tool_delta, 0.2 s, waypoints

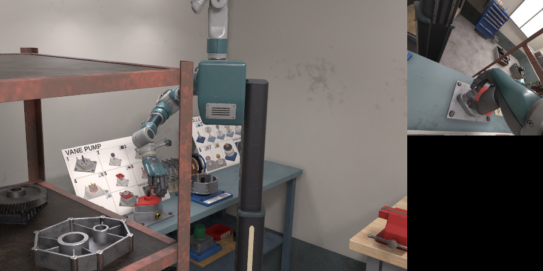R -158 613 1639, -2 100 0, 56 1 -83, 24, tips 16 28 124, 24 67 125, 6 67 125, -10 40 65, -21 39 59. Base. Camera 706, 1 23 97, 100 -3 0

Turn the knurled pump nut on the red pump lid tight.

R500503500499501445507t498495501i500502501m500502501r500500501l500500501
